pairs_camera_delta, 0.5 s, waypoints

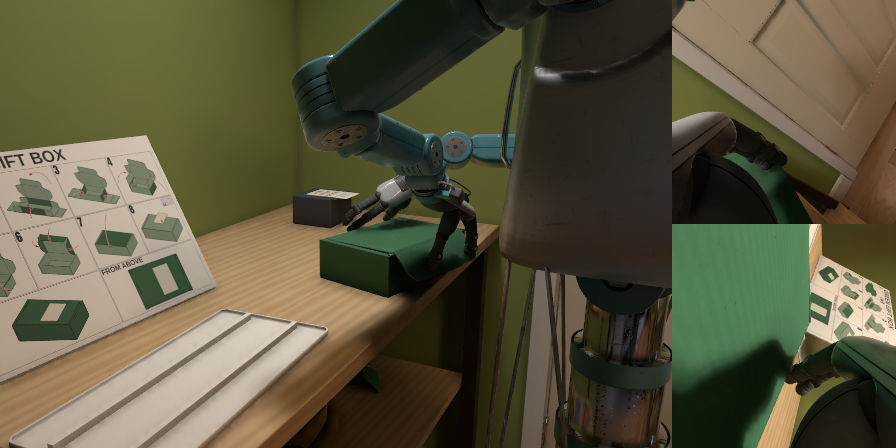R 69 -6 1269, -53 58 62, -69 14 -71, 96, tips 15 -12 123, 22 107 124, 4 107 125. L 210 59 1109, -3 95 30, -72 18 -67, 96, tips 15 12 123, 21 -99 126, 5 -108 124. Base. Camera 1181, 0 -97 -24

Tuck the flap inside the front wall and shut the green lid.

R: position x=+0 y=+0 z=+1 thumb thumb_x=+0 thumb_y=+1 thumb_z=+0 index index_x=+0 index_y=-1 index_z=+0 middle middle_x=+0 middle_y=+0 middle_z=+1 | L: position x=-19 y=+9 z=+17 rotation rx=-1.1 ry=-0.3 rz=+0.4 thumb thumb_x=+0 thumb_y=+0 thumb_z=+0 index index_x=+0 index_y=-6 index_z=-2 middle middle_x=-1 middle_y=+3 middle_z=+2 | base forward=+0 left=+0 turn_left=+0.0
